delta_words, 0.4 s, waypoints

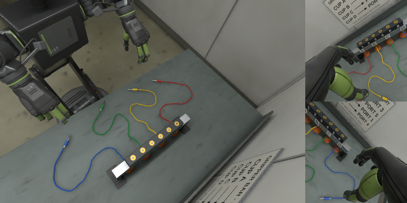R -249 567 253, 0 100 0, 79 0 -62, 69, tips 15 4 124, 24 87 125, 6 90 125, -10 40 66, -21 39 60. L -6 541 504, -1 100 -3, -72 2 70, 69, tips 15 -4 124, 24 -87 125, 6 -90 125, -10 -41 67, -21 -39 60. Base. Camera 919, 11 87 48, 99 -12 0

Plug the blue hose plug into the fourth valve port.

R left 31 down 88 near 9 ccw 5 close 36t500518500i500481500m500480500r500500500l500500501 L right 64 down 72 near 5 tipnear 7 cw 11 tipleft 1 close 36t500482500i500518500m500520500r500500500l500500500 B500500500
